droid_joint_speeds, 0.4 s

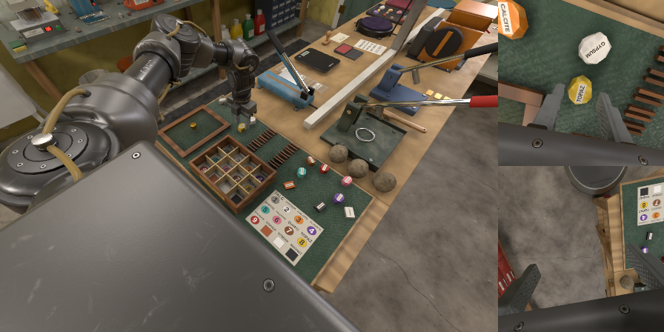R joints 131 37 -85 143 -78 42 -158, 326 -209 415, 0 0 -100, 0 100 0, 110. L joints 84 45 -115 59 -62 11 -70, 570 505 51, 0 0 -100, 3 -100 0, 42. Torso joints 877. Base. Head 42 55. Camera 104 48 682, 42 38 -82, 67 -74 0

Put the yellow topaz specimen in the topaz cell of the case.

[0.00, 0.00, 0.00, 0.00, 0.00, 0.00, -0.01, 0.00, -0.06, -0.04, -0.01, -0.08, 0.05, 0.02, -0.02, 0.62, 0.000, 0.000, 0.000, 0.000, 0.00, 0.00]
